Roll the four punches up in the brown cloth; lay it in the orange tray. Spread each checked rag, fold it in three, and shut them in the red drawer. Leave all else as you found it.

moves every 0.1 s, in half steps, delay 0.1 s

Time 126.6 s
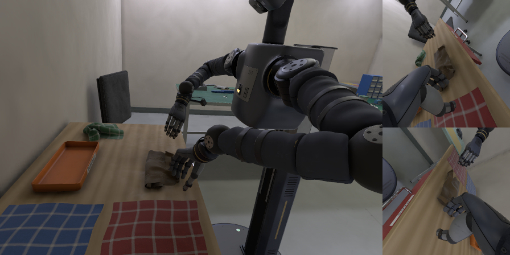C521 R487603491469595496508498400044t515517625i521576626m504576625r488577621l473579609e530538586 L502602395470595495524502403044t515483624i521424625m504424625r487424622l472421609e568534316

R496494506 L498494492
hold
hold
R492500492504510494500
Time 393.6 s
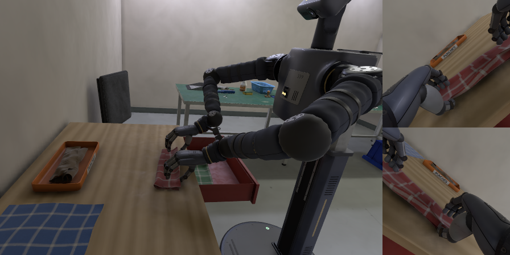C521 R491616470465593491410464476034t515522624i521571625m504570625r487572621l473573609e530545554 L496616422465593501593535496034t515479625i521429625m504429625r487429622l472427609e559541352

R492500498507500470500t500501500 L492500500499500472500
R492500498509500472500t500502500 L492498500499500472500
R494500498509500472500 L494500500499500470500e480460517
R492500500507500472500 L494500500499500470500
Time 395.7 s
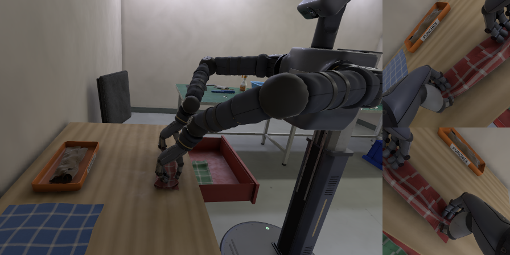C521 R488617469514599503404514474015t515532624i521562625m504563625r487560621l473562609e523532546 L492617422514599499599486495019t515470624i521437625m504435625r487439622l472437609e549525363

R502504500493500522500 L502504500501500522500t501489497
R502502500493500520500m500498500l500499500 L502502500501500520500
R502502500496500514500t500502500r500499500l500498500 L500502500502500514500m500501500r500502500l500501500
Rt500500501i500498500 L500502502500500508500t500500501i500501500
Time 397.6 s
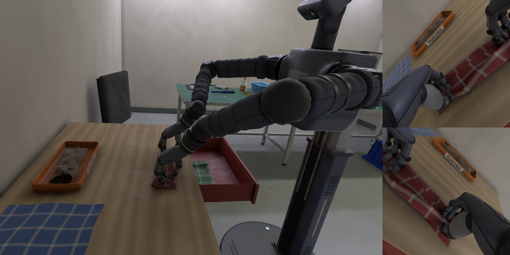C521 R486618469499600500404498474018t515532624i521563625m504565625r487561622l471565610e525536548 L489618422504600499600496495019t516470624i521437625m504435625r487436622l472434610e549527362

R492500498t500489500i500509500r500509500l501507499 L492502500502500502500t500508500i500488500m500491500r500493500l501493499
R494502498t500491500i500503500m500501500 L492502502t500502500i500491500
R494502500t500493500i500499500 L494500500500498502500l500498500
Rt500497500i500501500m500501500r500499500l500499500 L494502502
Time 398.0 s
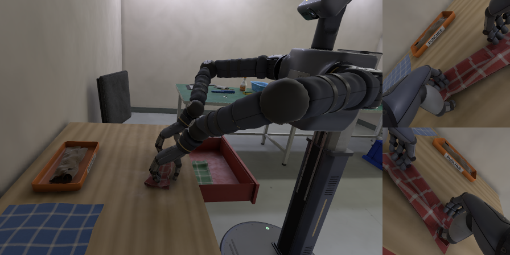C521 R485618468499600500404499474037t515521624i521573625m504572625r487572622l472574609e525536547 L488618422503600500600497495041t515480624i521424625m504425625r488427622l473425609e549527362

R496500500t500506500i500499500m500500501r500496500l500496500 L496502500500500502500i500499501
Rt500512499i500497500m500499500e498496496 L498500500i500500501
R498502500500500500500t500517497i500493499m500497499 Li500501501m500500501
Rm500497499 Li500502500m500501501
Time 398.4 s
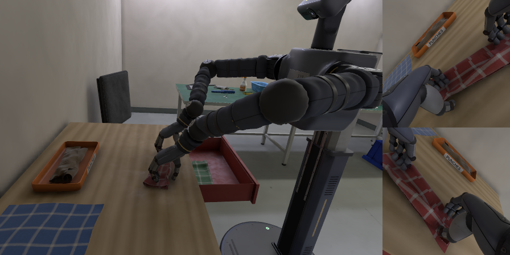C521 R484618468499600500403499474029t516527623i521571625m504571625r487568622l472571609e524536547 L487617422502600500600498495041t515480624i521423625m504424625r488427622l472424609e549528362

Rt500505499i500498499r500498500l500498500 Li500502500m500502500
Rt500498501m500498500l500497500 Li500502500m500502500
Rt500495502i500502501r500497500 Li500502500
Rt500495502m500500501 Li500502500
Rt500495502l500499500 Li500502500m500501500
R502500500r500499500l500498500 Li500502500
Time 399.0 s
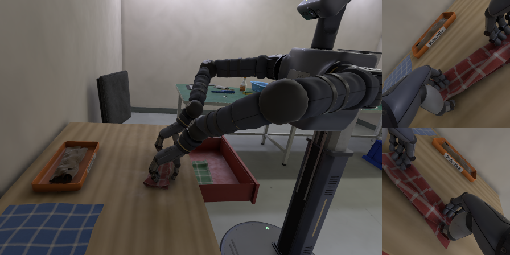C521 R484618468499600500403499474022t516532623i521569625m504568625r487565622l473567609e524535547 L487617422502600500600498495038t515480624i521426626m504426625r488427622l472424609e549528362

Rm500499500r500499500
hold
Rr500499500
R500502500500500496500 L500502500500500498500r500499500
R498500500504500488500t500496501m500501500r500502500l500502500 L498500500498500490500m499499500
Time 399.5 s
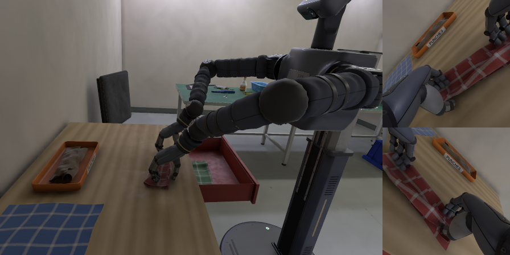C521 R484618468499600500403499474023t515530624i521569625m504568625r487564622l473566609e524535547 L487618422502600500600498495038t515480624i521427626m504427625r488427622l472424609e549528362

R498498500506500482500t500494501i500501500m500502500r500506500l500506500 L498498500498500484500
R498498500504500484500t499493500i500502500m500503500r500507500l500507500 L498498500500500486500
R500498500502500488500r500506500 L500498502500500490500
R502498502r500503500l500503500 L502500502
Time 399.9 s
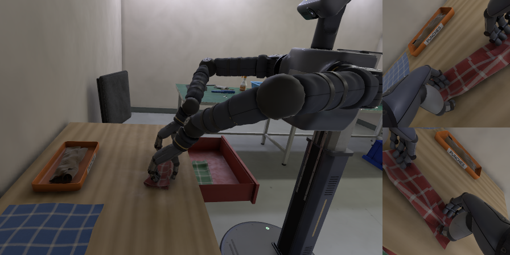C521 R484617468508600502404509474028t515526625i521569625m504569625r487567622l473569609e523533545 L487617422509600499599491495038t515480624i521427626m503426625r487426622l472424609e548526364

R504500502t500499500 L504500500m501500500
R504500502 L506502500500498500500i500500499
R506500502500498500500 L510502502
R506500502500496500500 L512500502500498500500
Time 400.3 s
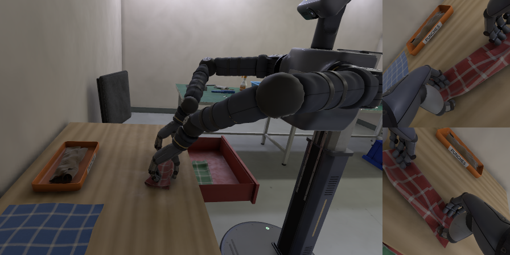C521 R485617469512599503404512474033t515523624i521571625m504571625r487571622l473573609e523533545 L488617423512599500599488496038t515480624i521427625m504426625r487426622l472424609e547525365

R506500502500496500500 L516500502500498500500i500499500
R508500502500496500500 L518500504500496500500
R510500502500496500500i499500501e500494502 L520500505500496500500
R510500502500496500500 L522500505500496500500i500500501e502494496
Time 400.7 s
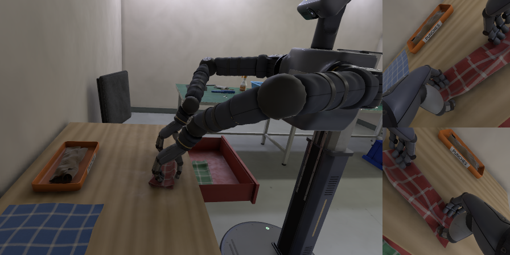C521 R487617469512599503405512471033t515523624i521571625m504571625r487571622l473573609e524532546 L491617423512599500599488498038t515480624i521426625m504426625r487426622l472424609e548526364

R510500502500494500500 L524500503500496500500
R510502502500494500500 L526500503500494498500
R512502502500494500500 L528502505500494498500
R514502502500494500500i501500499 L532502507500494500500
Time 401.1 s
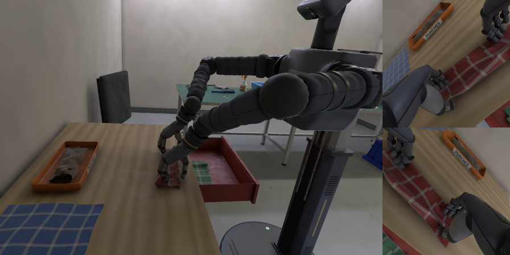C521 R489617470511599504406512467034t515523624i520571626m504571625r487571622l473573609e524531547 L496617424512599500599488501038t515480624i521426626m504426625r487426622l472424609e549525363

R514502504500494500500 L534502507500494500500
R514502504500492500500i501500499 L536502505500494500500
R512500502500492498500 L532502505
Ri500499500 L518502502500498498500i500501500e498498504
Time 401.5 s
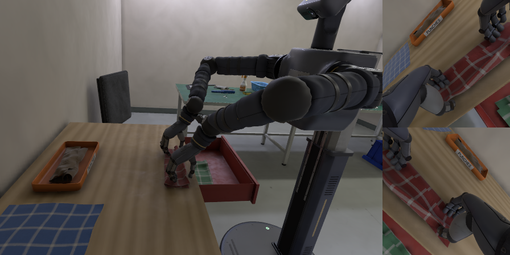C521 R491617470511599504408512464033t515523624i521571625m504571625r487571622l473573609e525531549 L502617425512599501599488505038t515480624i521426626m504426625r487426622l472424609e550526361

L506502500500498498500
Li500501499
R500500500
R502500500498500506500t500505500i500496500m500495500r500495500l500495500 L500502500498500504500t500495500i500506500m500505500r500506500l500505500
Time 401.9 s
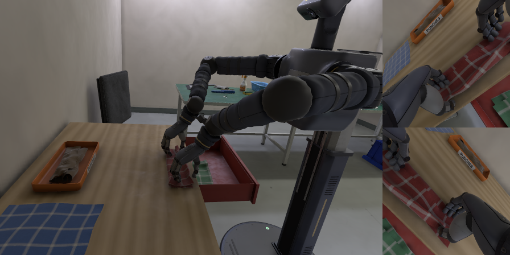C521 R492617471511599504409512461033t515523624i521571625m504571625r487571622l473573609e525531550 L506617426512599501599488507038t515480624i521426626m504426625r487426622l472424609e550526361

R506496502494500518500 L504500500498502516500i500504500
R510494504489500526500i500496500m500495500r500495500 L508500500499504524500t500495500i500504500r500506500l500505500
R510494502491500522500t500504500i500496500m500495500r500495500l500495500 L508500502499502520500t500496500i500505500m500505500r500506500l500505500
R508498502496500512500t500504500i500496500m500495500r500495500l500495500 L506500502500500512500t500496500m500505500r500506500l500505500
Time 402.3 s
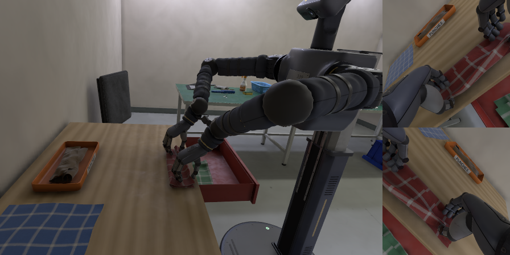C521 R493617471500600500408500461024t515527624i521567625m504566625r487567622l473569609e527534553 L506617426502600500600498506029t515475624i521430625m504431625r487431622l472429609e551528360

Ri500496500m500495500r500495500l500495500 L504502500500500506500t500496500i500504500m500505500r500506500l500505500
R502502502t500504500i500496500m500495500r500495500l500495500 L504502498t500496500i500505500m500505500r500506500l500505500
R504502502t500504500i500496500m500495500r500495500l500495500 L504502500500500502500t500496500i500505500m500505500r500506500l500505500
R506502502t500504500i500496500m500495500r500495500l500495500 L504502500t500496500i500505500m500505500r500506500l500505500
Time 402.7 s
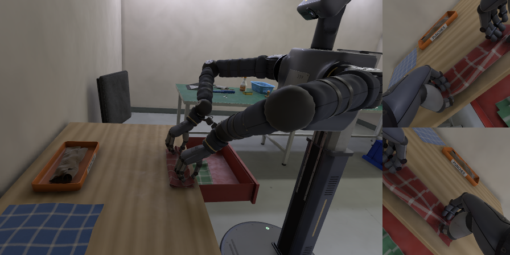C521 R494616471495600498408495461015t515531624i521562625m504560625r487561622l473563609e528536555 L507617426496600500600504506019t515471624i521436625m504437625r487439622l472435609e551530359

R504502502t500504500i500496500m500495500r500495500l500495500e498494498 L504500500t500495500i500505500m500505500r500506499l500505500
R502502500t500504500i500495500m500495500r500495500l500495500 L504500500500500502500t500495500i500505500m500505500r500506499l501505500
R502502500t500504500i500495500m500494500r500494500l500495500 Lt500495500i500505500m500505500r500506500l501505500
Rt500505500i500495500m500494500r500494500l500495500 L502502500500500502500t500495500i500505500m500505500r500505500l500505500
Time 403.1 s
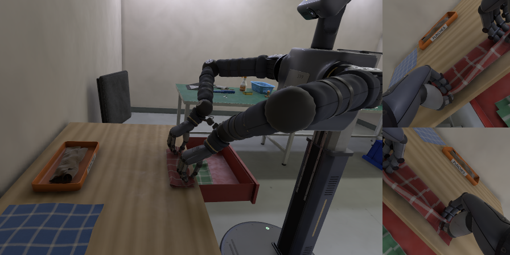C521 R495617471495600498408495461005t515536624i521557625m504555626r487555622l473557609e528535555 L508617426495600500600505506008t515465625i521442626m504443625r487446621l472441609e552531359

R502502502t500505500i500495500m500494499r500494500l500495500 L502500500t500495500i500506500m500505500r500505500l500505500
R502502502t500505500i500495500m500495499l500495500 Lt500494500i500506500m500505500l500505500
Rt500507500i500494499 Lt500493500i500507499m500505500l500505500
Rm500498499 Lt500492499i500507498m500505500
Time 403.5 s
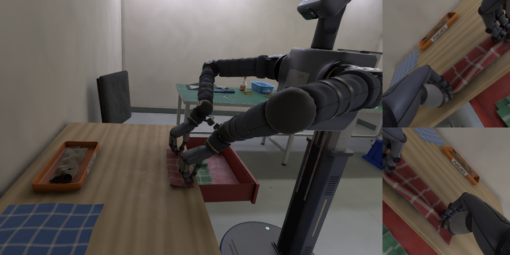C521 R495617472495600498408495461000t515538625i521553626m504550626r487548622l473551610e528536555 L508617426494600500600506506000t515462625i521447626m504449626r487452622l472447609e552531359

Rt500510497i499494498m501496498 L500502500t500494498i500505498m500502499
Rt501516494i498490497m501493497 Lt500487496i499508497m500503498
Rt501519492i498488495m501492496 Lt501481493i498510496m500505497
Ri499489496 Lt501478492i498510496
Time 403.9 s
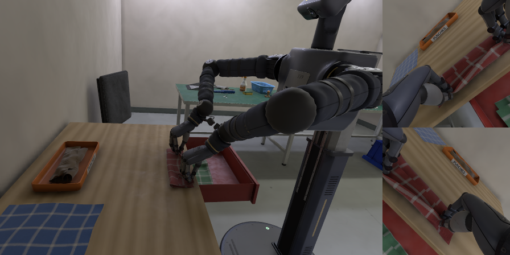C521 R495617472495600498408495461000t515539626i521552626m504550627r487547622l473549609e528536555 L508617426494600500600506506000t515463626i522450626m504451626r487453621l472451609e552531359

hold
Lt502479493
hold
R500500500 L498498500
R498494500 L498492498
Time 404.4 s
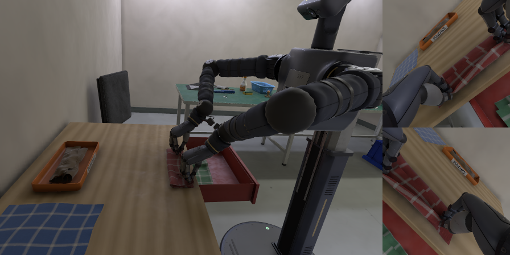C521 R495617472495600498408495461000t515538625i522550626m504549626r487547622l473549609e528536555 L508617426494600500600506506000t514462626i520450625m504451626r487453621l472451609e552531359

R496490500 L496488498500500498500
R496486500 L494484500e496478502
R496482500 L492480500500500498500e496476502
R496480500 L492478500
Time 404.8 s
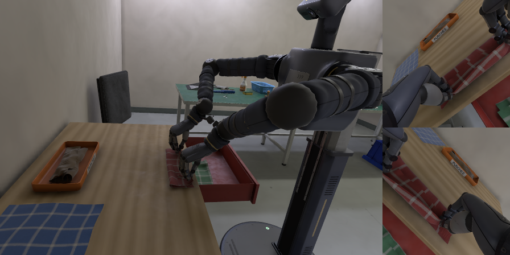C521 R494615472495600498408495461000t515539625i522550626m504548626r487547622l473549609e528534556 L507615426495600500600505506000t514462626i520450625m504451626r487453621l472451609e552529358

R494478498500500498500 L490476498500500498500
R492474498500500496500 L490476498
R496480498 L492482498500500498500
L496492500
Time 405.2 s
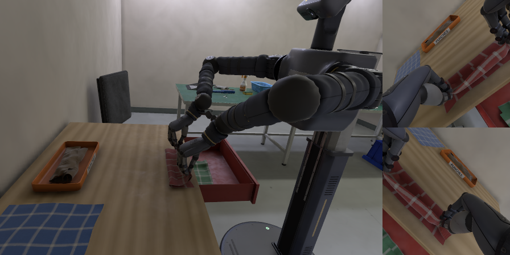C521 R493610471497600498408496461000t515539625i522550626m504548626r487547622l473549609e528531556 L505610425496600500600504506000t514462626i520450625m504451626r487453621l472451609e552525358

hold
hold
R498496500 L498496500
R488480498500502500500 L484480498500502500500
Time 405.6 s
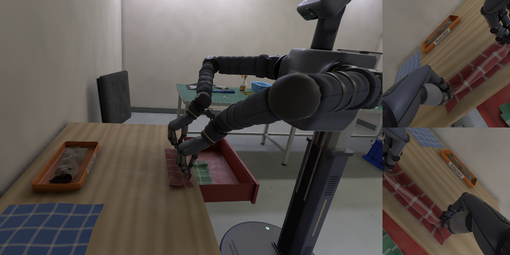C521 R493609471497600498408497461000t515539625i522550626m504548626r487547622l473549609e528531556 L505609425497600500600503506000t514462626i520450625m504451626r487453621l472451609e552524358

R478462495500504500500 L470462493
R470458493500504500500e492470490 L462458491500502500500e500468502
R466464493500504500500e492474486 L458464493e498472506
R462476493e492482486 L454476493500502500500e496480508
